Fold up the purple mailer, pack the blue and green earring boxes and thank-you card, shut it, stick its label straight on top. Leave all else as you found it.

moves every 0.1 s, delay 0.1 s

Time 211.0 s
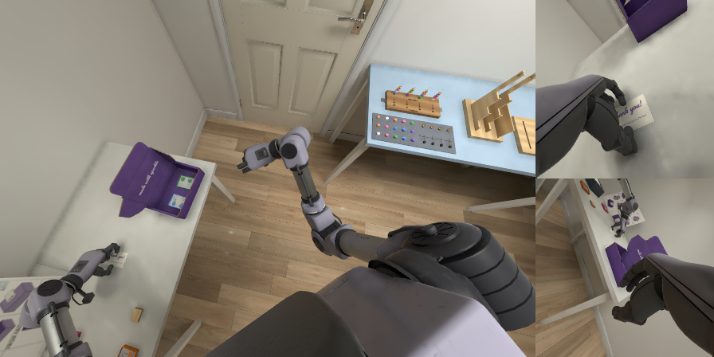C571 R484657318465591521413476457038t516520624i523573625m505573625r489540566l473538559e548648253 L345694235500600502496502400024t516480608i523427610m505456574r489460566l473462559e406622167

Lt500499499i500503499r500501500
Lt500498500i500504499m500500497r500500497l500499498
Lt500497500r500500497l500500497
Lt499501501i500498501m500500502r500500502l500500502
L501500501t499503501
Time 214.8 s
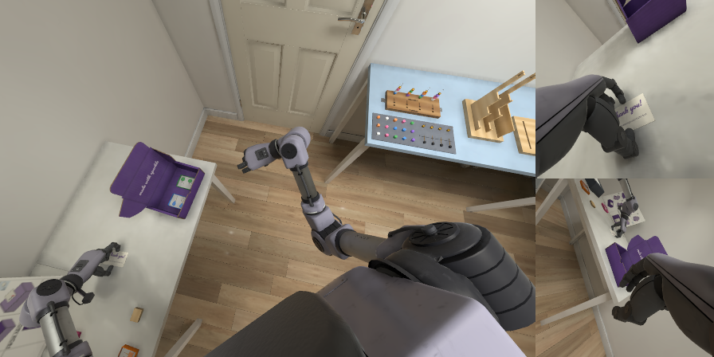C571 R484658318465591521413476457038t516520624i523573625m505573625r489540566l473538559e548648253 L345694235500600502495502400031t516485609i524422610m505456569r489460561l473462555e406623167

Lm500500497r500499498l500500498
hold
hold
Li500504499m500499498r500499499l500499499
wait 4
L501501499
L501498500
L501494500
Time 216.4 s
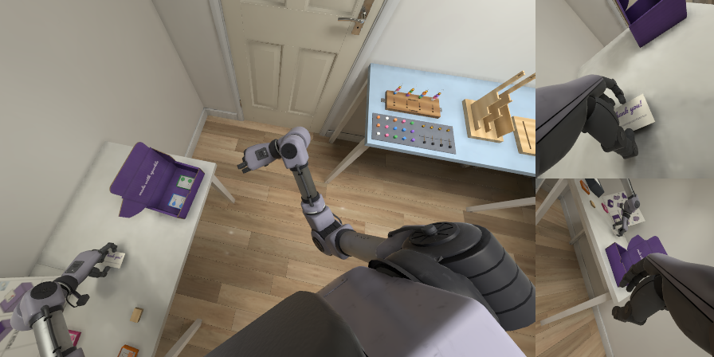C571 R484657318465591521413476457038t516520624i523573625m505573625r489540566l473538559e548648253 L345689235500600502495502400031t515484610i524422610m505455564r488458558l473461553e405620164

L535485506500502499500
L543482510500502499500
L548481515500503499500
L548481519500503498500
L548482525500503499500
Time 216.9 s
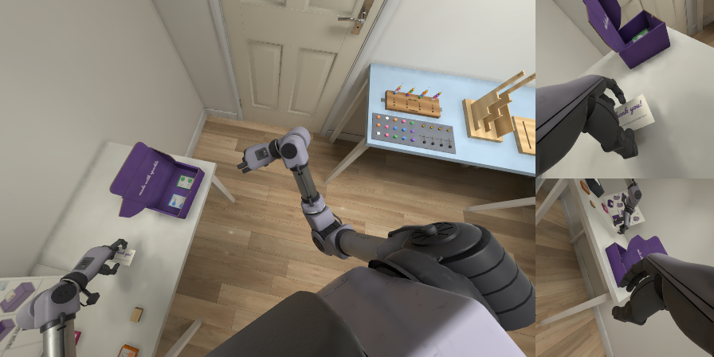C571 R484658318465591521413476457038t516520624i523573625m505573625r489540566l473538559e548648253 L363680239500600501492502400031t515484610i524422610m505455564r488458558l473461553e407617151

L546484529500503499500
L543487534
L538489538500502499500
L534491543499502500500
L530493547499502500500
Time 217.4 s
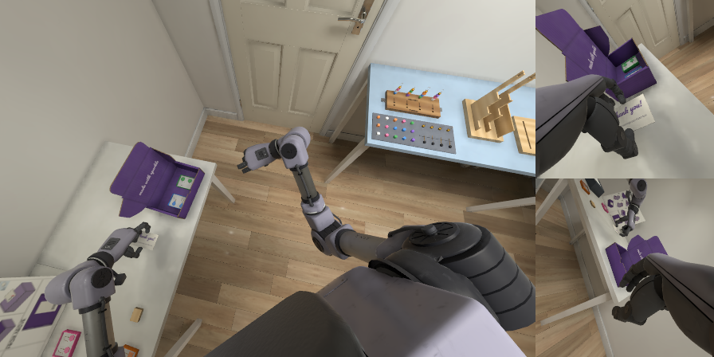C571 R484658318465591521413476457038t516520624i523573625m505573625r489540566l473538559e548648253 L386672254502600501488502401031t515484610i524422610m505455564r488458558l473461553e419630159

L525495551500502500500
L521497552500502501500
L517499554499502501500
L514500553
L509500549500501501500
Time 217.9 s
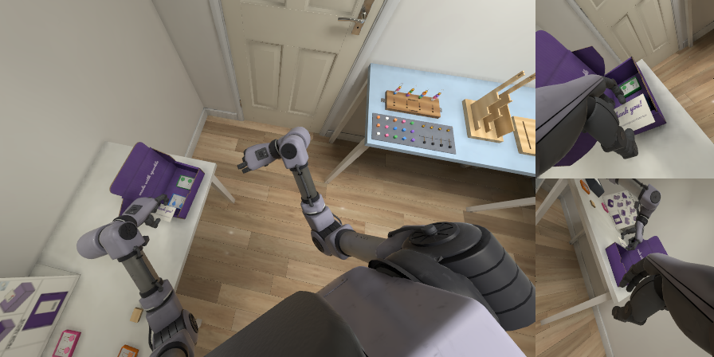C571 R484658318465591521413476457038t516520624i523573625m505573625r489540566l473538559e548648253 L399670280501600500485500401031t515484610i524422610m505455564r488458558l473461553e439645194

L506500541
L503501532500501501500
L502501524t502496498r500499499l500499499
L501500514
hold
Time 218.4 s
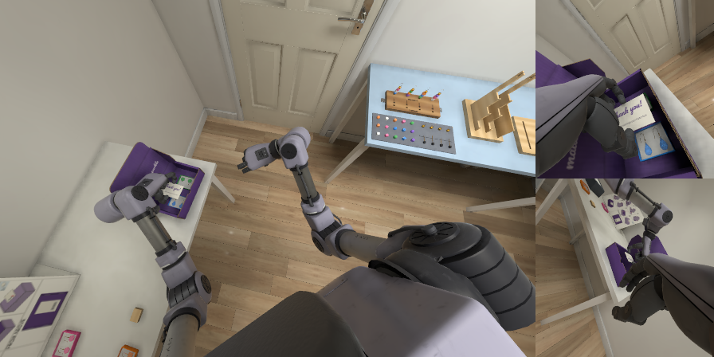C571 R484658318465591521413476457038t516520624i523573625m505573625r489540566l473538559e548648253 L403670300500600500483500401031t515484609i524422610m505455564r488458558l473461553e445641217

hold
hold
hold
hold
L500510500
L499521501
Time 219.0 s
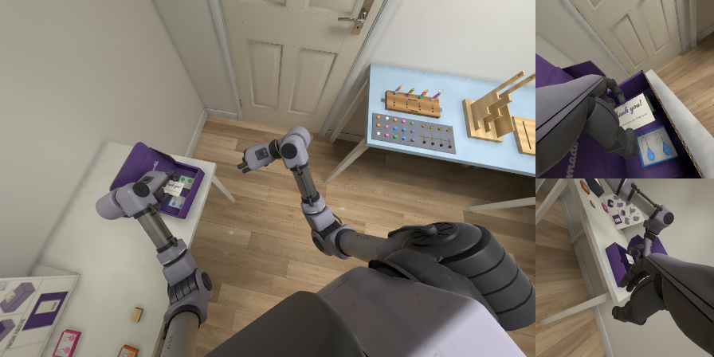C571 R484658318465591521413476457038t516520624i523573625m505573625r489540566l473538559e548648253 L403670301500600500483500401031t516485609i524422610m505455564r488457557l472460552e445641218

L500528501
L500528500
L500524500
L500520500t500496500
L500514500
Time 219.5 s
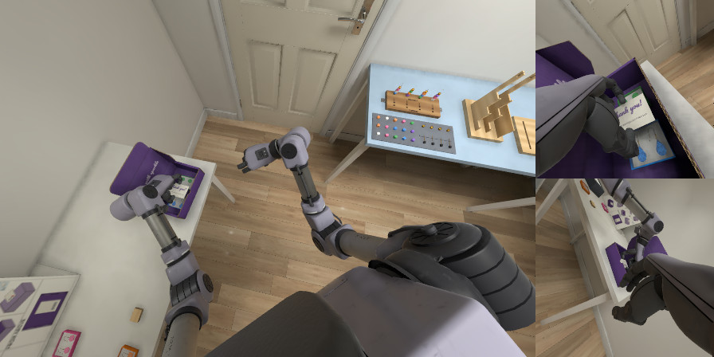C571 R484658318465591521413476457038t516520624i523573625m505573625r489540566l473538559e548648253 L403683302500600500483500401031t516485609i524422610m505455564r488457557l472460552e446641217

L500511499
L500508499
L500506500
L500504501
hold
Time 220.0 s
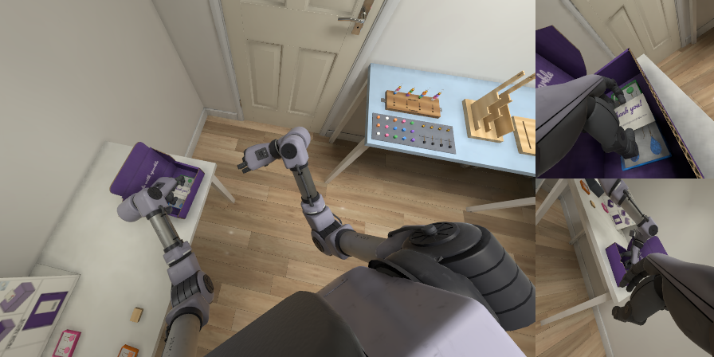C571 R484658318465591521413476457038t516520624i523573625m505573625r489540566l473538559e548648253 L403688302500600500483500401031t516484609i524422610m505455564r488457557l472460552e447642216

hold
hold
R500509499t499503500i500497500m500496500 L500499500t500498500i500502500
R500516499t500504500i500498500m500498500 L500498500t500499500i500501500
R500513499t501518496i499492498m500492497r500500498l500500499 L500497499t500501501i500499501
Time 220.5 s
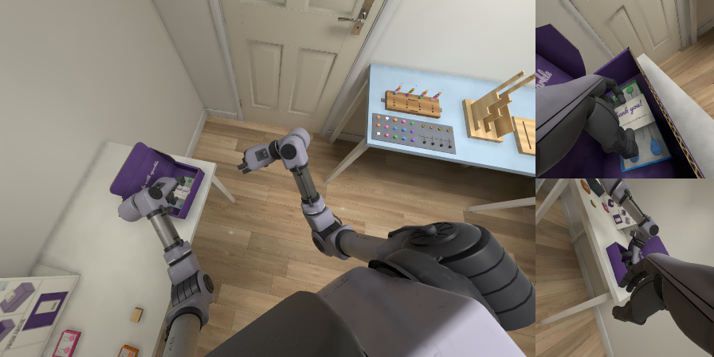C571 R484660318465591521413476457035t515522624i523571625m505571625r489540566l473538559e549648252 L403688302500600500483500401031t516484609i524422610m505455564r488457557l472460552e447642216

R501505500t500501500i500498500m500498500r500500501l500500501 L500496500t500501502i500499502
Rt500507498i500496499m500496499r500500499l500500499 L500495500t500502503i500498503m500500501r500500501l500500501
R500500500t499493501i500502501m500502501r500500501l500500501 L500493500t499506507i500495507m500501505r500502504l500501504
Rt500495501m500502501 L500488500t499506507i500495507m500501507r500502506l500501505
L500481500m500501507r500502506l500501504
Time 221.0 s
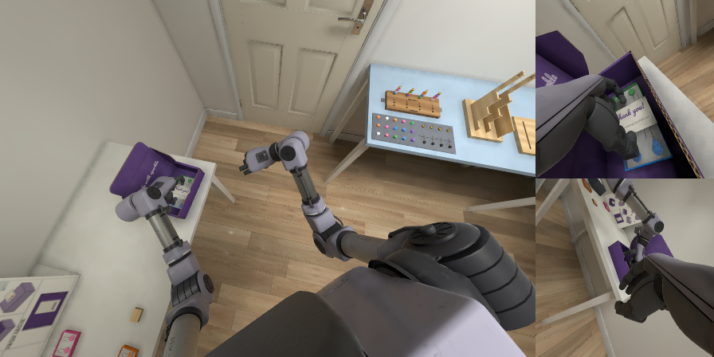C571 R484662318465591521413476457024t515528623i522568625m505567624r489540566l473538559e550648251 L403686302500600500483500401038t515489615i524417617m505456567r488459560l473461555e447642216

Rt500498501 L500470500i500499501r500501504l500501503
L501463498m500500503r500500503l500501502
L508466486l500501502
L516475473r500500501
L522484465
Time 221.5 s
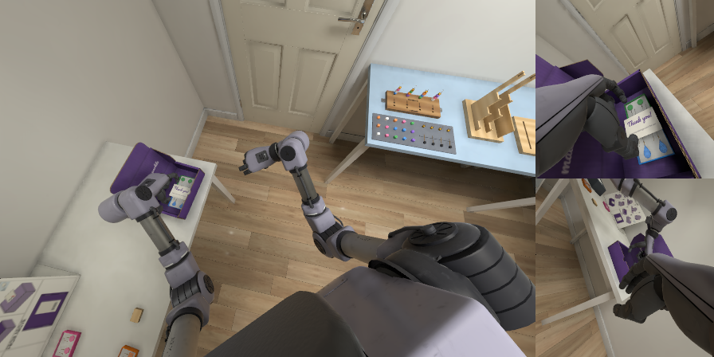C571 R483662318464591521413476457029t515525625i522569625m505569625r489540566l473538560e550648251 L405670298500600500483500401041t515492618i524415619m505457574r489460566l473463559e447642216

L521489466
L518492470
L514495476
L509498486
hold
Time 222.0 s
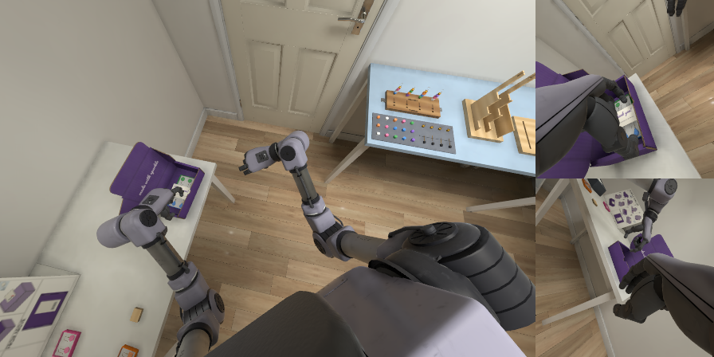C571 R484662318465591521413476457029t515525625i522569625m505569625r489540566l473538560e549648251 L414665283500600500483500401041t515492618i524415619m505457574r489460566l473463559e454647203

hold
hold
hold
Lt500502501i500497502m500500504
Lt500508505i501490506m500495523
Lt500513506i501484506m500472544
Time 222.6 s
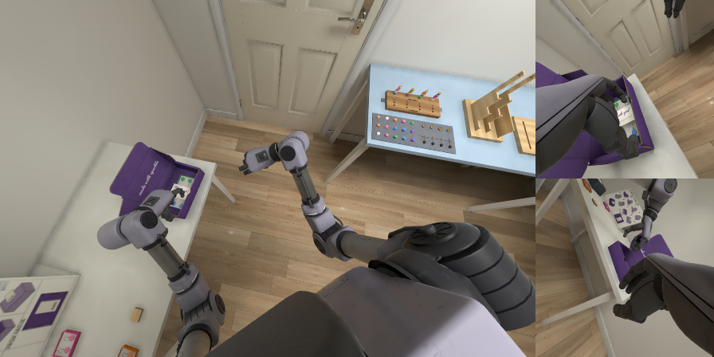C571 R484662318465591521413476457029t515525625i522569625m505569625r489540566l473538560e549648251 L414665282500600500483500401043t515493619i524413621m505457577r489460566l473463559e454647202

Lt501517503i501488503m500448543
Lt501511500i501491499m500446524
Lt500506499m500467505
Lm500485500
hold
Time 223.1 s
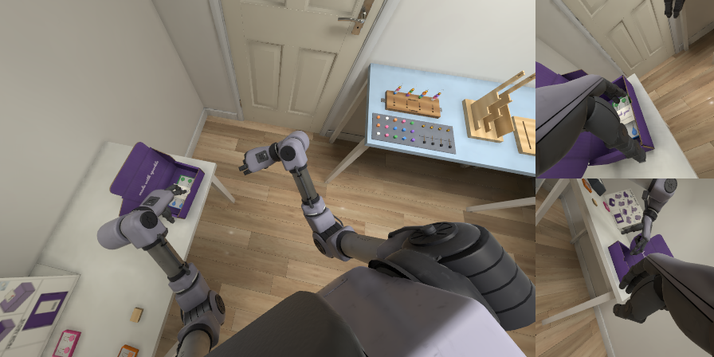C571 R484662318465591521413476457029t515525625i522569625m505569625r489540566l473538560e549648251 L414665282500600500483500401096t515512623i526395625m505398625r489460566l473463559e454647202

Lm500497500 B500499501
B502497506
B506492517
B511487529
B515481541
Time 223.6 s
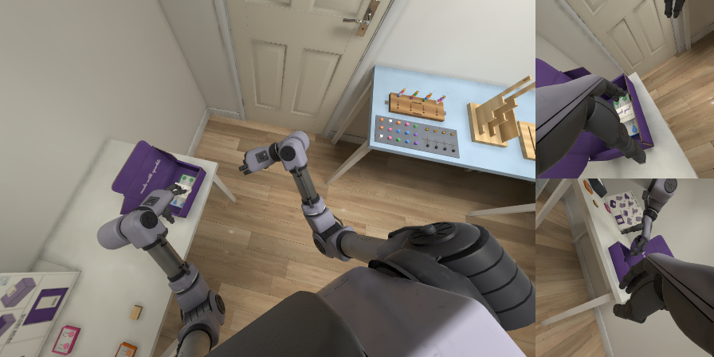C572 R482665315464591520414476455029t515525625i522569625m505569625r489540566l473538560e549651249 L413668277500600500486500401096t515512623i526394624m505394625r489460566l473463559e455650198

B519476552
B522473561
B526470568
B528467575
B530465579
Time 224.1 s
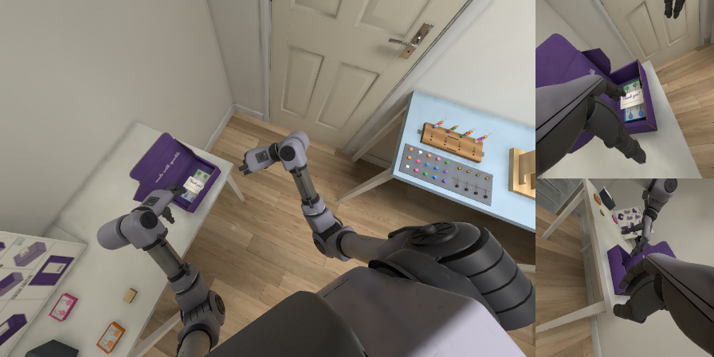C572 R481665314464591519415476453029t515525625i522569625m505569625r489540566l473538560e551651248 L413668275500600500488500401096t515512623i526394624m505394625r489460566l473463559e457650196

B530465580
B530465580
B529466577
B527468572
B525471566
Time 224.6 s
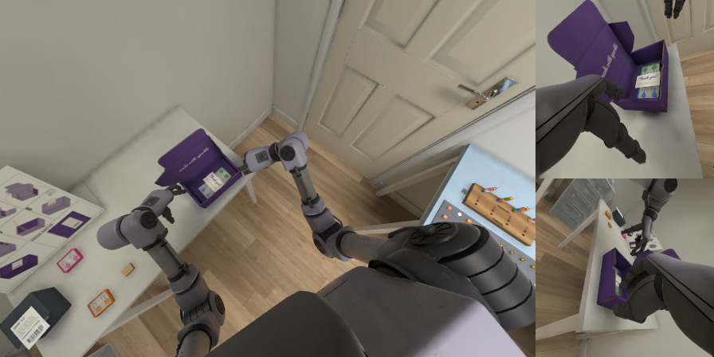C571 R481666319464591520414476454029t515525625i522569625m505569625r489540566l473538560e549651252 L412668281500600500486500401096t515512623i526394624m505394625r489460566l473463559e454651202

B522474559
B518478549
B514483538
L500500499 B509488527
B505494514
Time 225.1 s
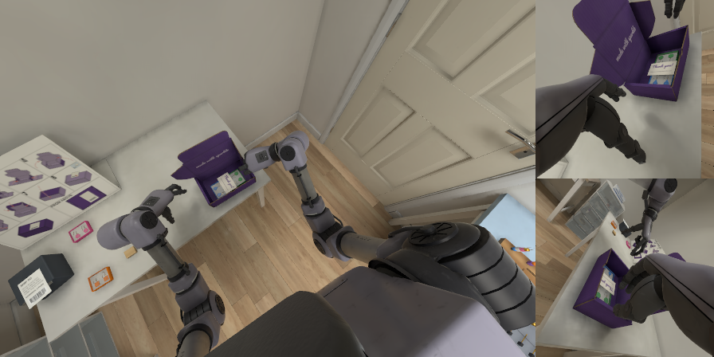C572 R488661317464591520414476455029t515525625i522569625m505569625r489540566l473538560e555647250 L419663279500600500486500401096t515512623i526394624m505394625r489460566l473463559e461646200

hold
hold
hold
hold
hold
hold
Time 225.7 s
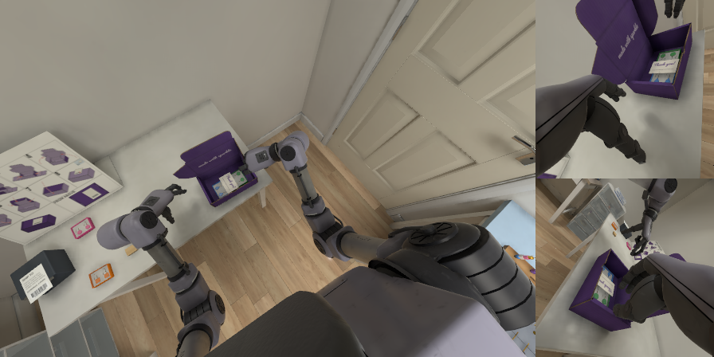C572 R489661316464591520414476456029t515525625i522569625m505569625r489540566l473538560e555647250 L420663280500600500485500401096t515512623i526394624m505394625r489460566l473463559e461646200

L497499502502496496500t500498501i500502501m500502500
L493497505505491492500t500495501i499505501m500506500
L487495507508486488500t500492501i499508501m500509500
L485494510510482484500t500490501i499509500m500510500
L484493513512480482500t500489501i499510500m500510500
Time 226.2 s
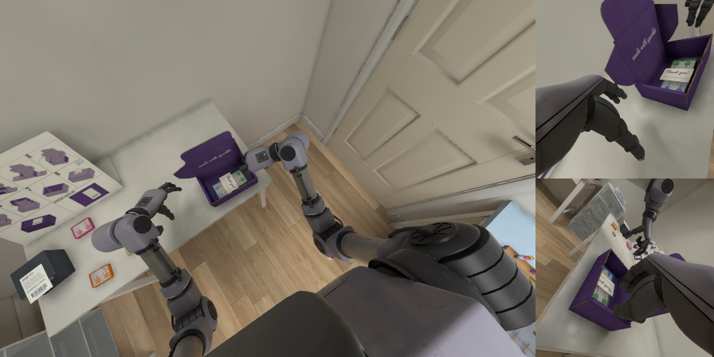C572 R489661316464591520414476456029t515525625i522569625m505569625r489540566l473538560e555647250 L416662282512599509499509400090t515506624i525402626m505401625r489460566l473463559e456646196

L483492514513478481500t500492500i499510500m500510500
L483493515513478481500i500505500m500505500
L483492516513478480500t500498498i500504500m500505500
L484492516513478480500
L485492517513478480500t500499500i500499500m500501500
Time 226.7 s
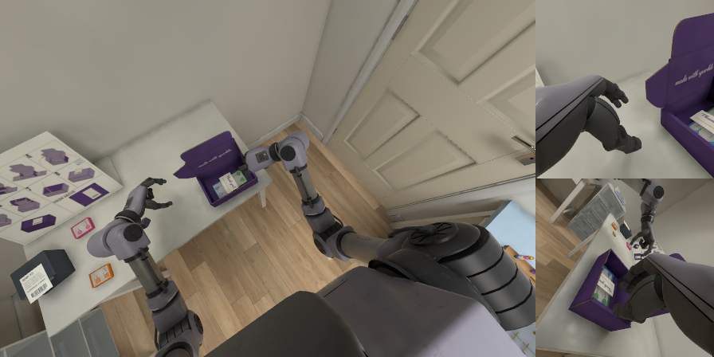C572 R489661316464591520414476456029t515525625i522569625m505569625r489540566l473538560e555647250 L409657291536585539543522412067t515495624i524413626m505413625r489460566l473463559e447644188

L487494517513478481500t500490500i500505500m500504500r500500499l500500499
L489494518513478481500t500498500i500501500m500501500r500500501l500499500
L491496518512478481500t500493500i500503500m500503500r500500499
L493496518512478481500t500503500i500499500m500499500r500500501l500500501
L496498517512479481500i500499500
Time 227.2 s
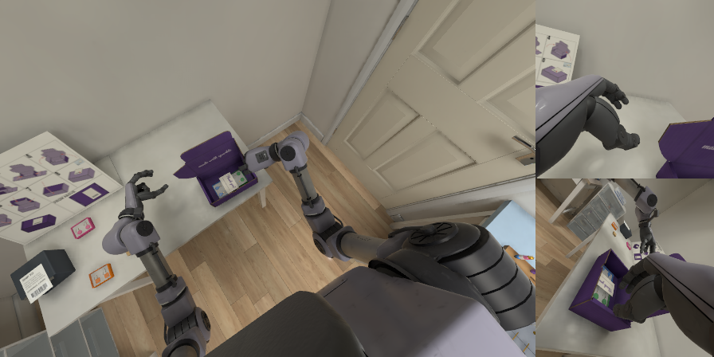C572 R489661316464591520414476456029t515525625i522569625m505569625r489540566l473538560e555647250 L402653302540558571580517442058t515489624i524416626m505416625r489460566l473462559e452645189

L498499516511480482500t500503500
L499500514510483485500
L500501511508487489500
L501501506504493494500
hold
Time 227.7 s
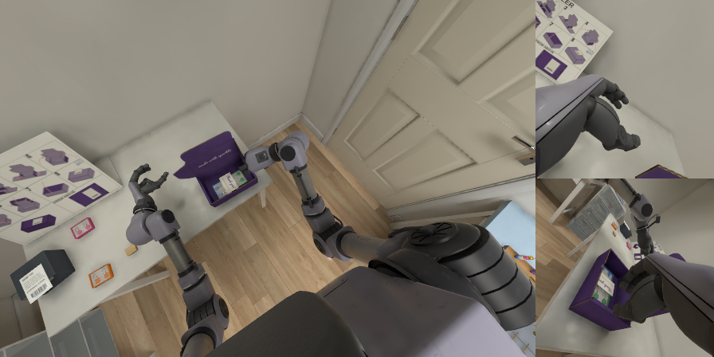C572 R489661316464591520414476456029t515525625i522569625m505569625r489540566l473538560e555647250 L401652309528534590595501470062t515492624i524415626m505415625r489460567l473462560e464647197

L500500500500499500500
hold
hold
hold
hold
R500508501 Lt500496500i500503500m500503500
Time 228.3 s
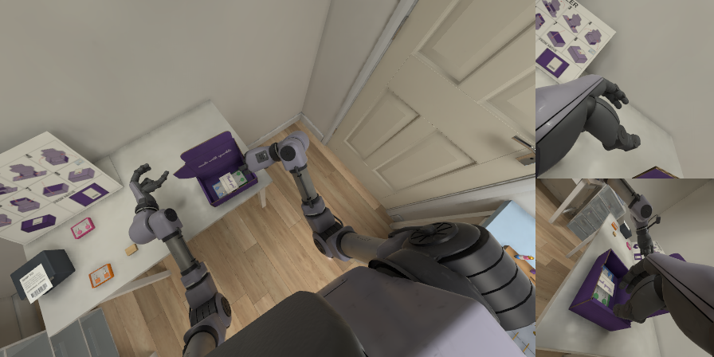C572 R489661316464591520414476456029t515525625i522569625m505569625r489540566l473538560e555647250 L401652310527534590596500471062t515492624i524415626m505415625r489460567l473462560e465647198

R500516502 Lt500495500i500504500m500505500
R501522502500499500500 L500500499t500499500i500500499m500501500
R501524502 Lt500489499i500505499m500505499r500500498l500500499
R501521502 L499500499500499500500t500499500i500502500m500501500r500500499
R500517501 Lt500493499i500505500m500504499
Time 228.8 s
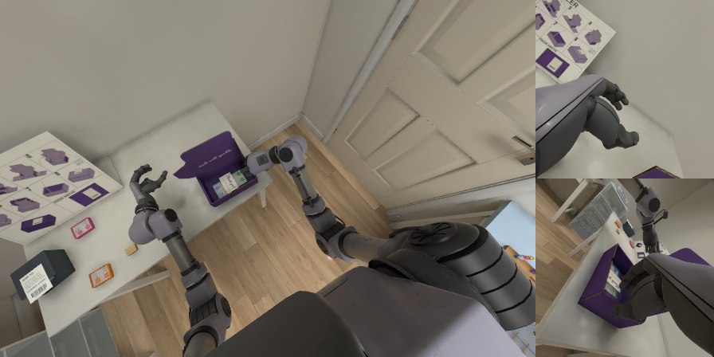C572 R489670317464591520414476455029t515525625i522569625m505569625r489540566l473538560e558647250 L401652309527534590596500471049t515484624i524420625m505420625r489460566l473462559e465647198

R500513500 Lt500504500i500500501m500499500r500500501
R500511499
R500506500 L500500499l500500501
hold
hold
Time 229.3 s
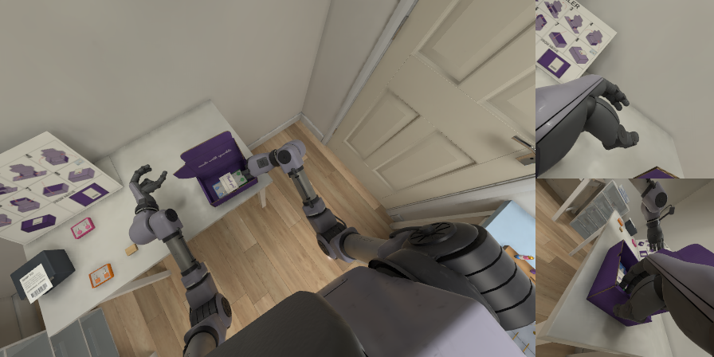C572 R489676317464591520414476455029t515525625i522569625m505569625r489540566l473538560e559647249 L401652309526534590596500472052t515487624i523420626m505420625r489460566l473462560e466647198

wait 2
Rt500503500i500499500m500498500
Rt500506500i500495500m500495500
Rm500495500
Rt500505500i500495500m500495500
Rt500504500i500495500m500495500
Rt500505500i500495500m500495500
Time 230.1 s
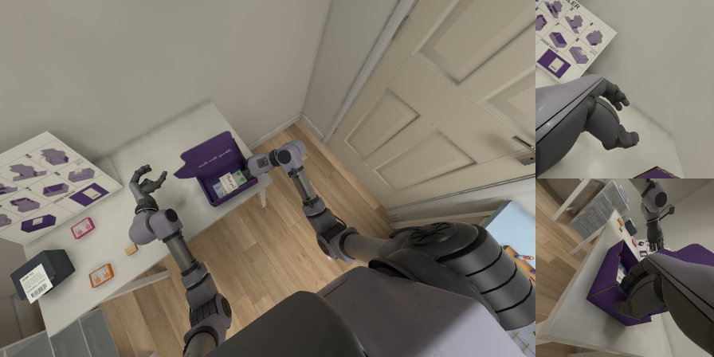C572 R489676317464591520414476455018t515531625i522564625m505564625r489540566l473538560e559647250 L401652309526534590596500472052t515487624i523420626m505420625r489460566l473462560e466647198

Rt500505500i500495500m500495500
Rt500505500i500495500m500495500
Rt500500499i500495500m500499500
Ri499495500m500500499
Rt501509498i500497499m500495498
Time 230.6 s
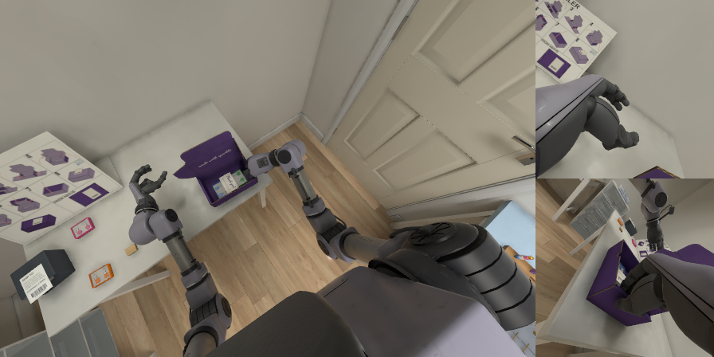C572 R489675317464591520414476455008t515534625i521557626m505559626r489540566l473538560e559647250 L401652309526534590596500472052t515487624i523420626m505420625r489460566l473462560e466647198

Rt502523493i499492496m500489495r500500498l500500498
Rt504534485i499486493m500484492r500500497
Rt505535482i499483492m500482490r500500497l500500497
Rt505534483m500481490r500500497
R500500500r500500497l500500498
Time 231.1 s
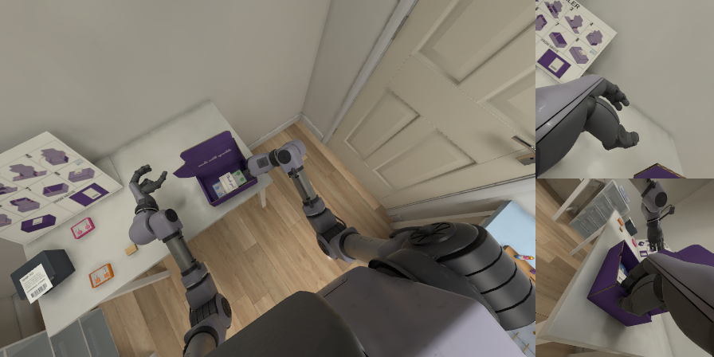C572 R489676317464591520414476455004t514538624i521556625m505558626r489540563l473538558e559647250 L401652309526534590596500472052t515487624i523420626m505420625r489460566l473462560e466647198

R500501500i499482492r500500497l500500498
Rt506533483r500500497l500500498
R500501500
R500502500r500501497l500501498
R500503500
R500504500
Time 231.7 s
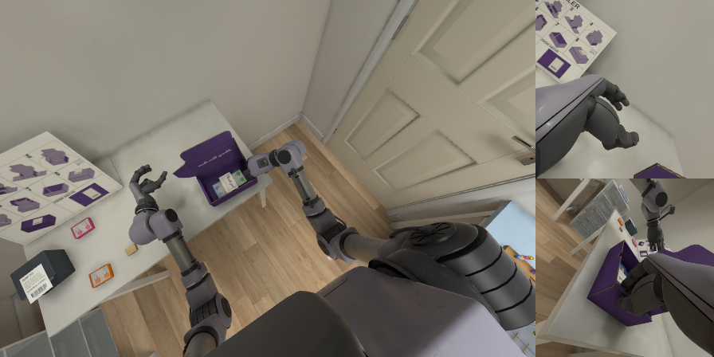C572 R489676317464591520414476455004t514538624i521556625m505558626r488541557l473538553e559647249 L401652309526534590596500472052t515487624i523420626m505420625r489460566l473462560e466647198

Rt506532484r500501499l500501498
R500504500
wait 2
L505500503
L510500506500501500500
L514500506
L514500502
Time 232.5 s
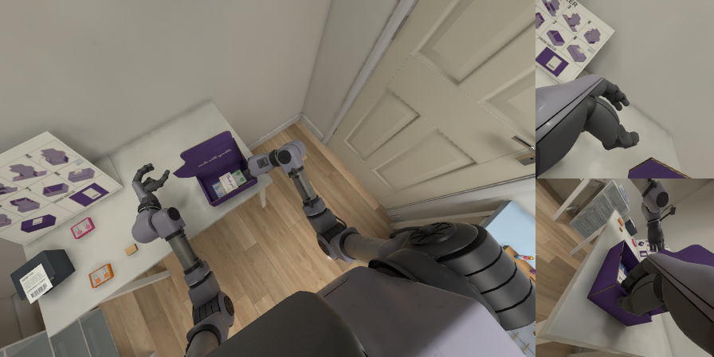C572 R489676317464591520414476455004t514538624i521556625m505558626r488542556l472539551e559647249 L404652311527534590596500471052t515487624i523420626m505420625r489460566l473462560e467647199

L516502495
L517502489
L518503487
L516504488
L517505490
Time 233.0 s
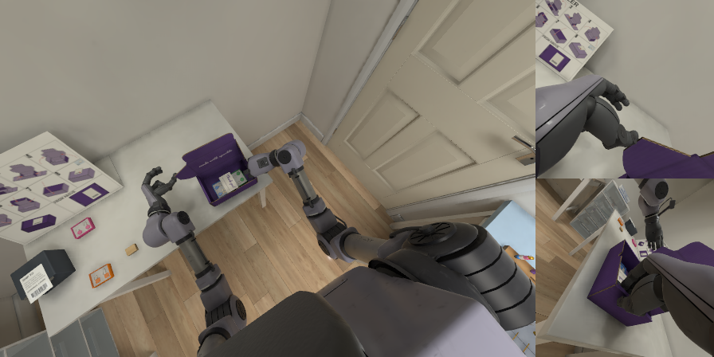C572 R489676317464591520414476455004t514538624i521556625m505558626r488542556l472539551e559647249 L412652307527534590596501471049t515484624i523420626m505420625r489460566l473462560e476647197

L518505492500501499500t499504501
L518505497500505500500t499505501
L517504500500510500500
Rt507532484m500481489r500501500l500501499 L515504505500516500500t499504500
L514504508500521500500
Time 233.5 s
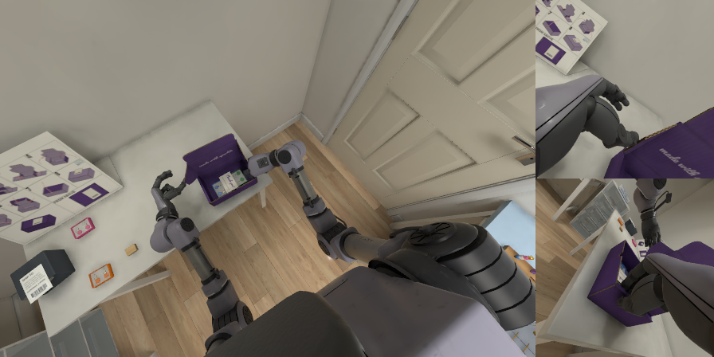C572 R489676317464591520414476455004t514538624i521556625m505558626r488542556l472539551e559647249 L421655304536534587592500462052t515486625i523420626m505420625r489460566l473462560e482647193

L512503510500523500500
L511503509500522500500
L507501506500514500500t500504500
Lt500505500
hold
